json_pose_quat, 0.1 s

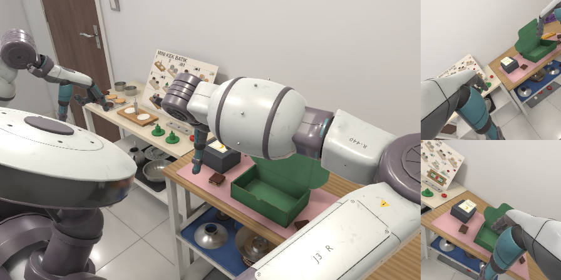R 595 86 241, 0 0 -100, 100 0 0, 119, tips 21 -14 152, 30 130 154, 6 130 155. L 448 496 291, 0 -2 -100, -99 10 0, 85, tips 21 14 152, 22 -129 153, 9 -54 93. Base. Camera 54 -395 750, 62 57 -53, 67 -74 -1
{"right": {"position": [0.595, 0.086, 0.241], "rotation": [0.001, -0.707, -0.707, 0.001], "gripper": 0.119, "thumb": [0.021, -0.014, 0.152], "index": [0.030, 0.130, 0.154], "middle": [0.006, 0.130, 0.155]}, "left": {"position": [0.448, 0.496, 0.291], "rotation": [0.006, 0.669, -0.743, 0.008], "gripper": 0.085, "thumb": [0.021, 0.014, 0.152], "index": [0.022, -0.129, 0.153], "middle": [0.009, -0.054, 0.093]}, "base": [0.000, 0.000, 0.000]}

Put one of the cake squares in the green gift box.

{"right": {"position": [0.595, 0.087, 0.242], "rotation": [0.000, -0.707, -0.707, 0.000]}, "left": {"position": [0.456, 0.483, 0.286], "rotation": [0.009, 0.639, -0.769, 0.017], "index": [0.022, -0.130, 0.153], "middle": [0.008, -0.054, 0.093]}}
